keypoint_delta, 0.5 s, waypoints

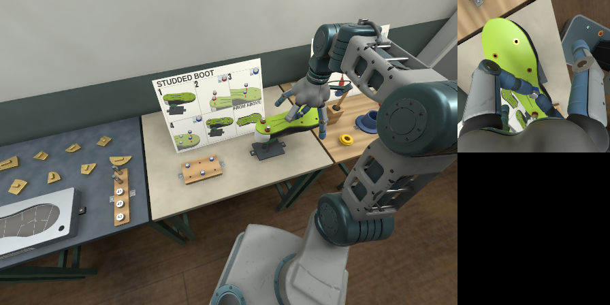R 245 494 457, 0 100 -1, -77 -1 -64, 14, tips 0 -16 127, 98 0 156, 0 17 126, -97 0 156. Base. Head 25 57. Camera 1493, 0 84 54, 100 0 0

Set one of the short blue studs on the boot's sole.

R521517507490499492512500510t500501499i500500500m500498498r500500500
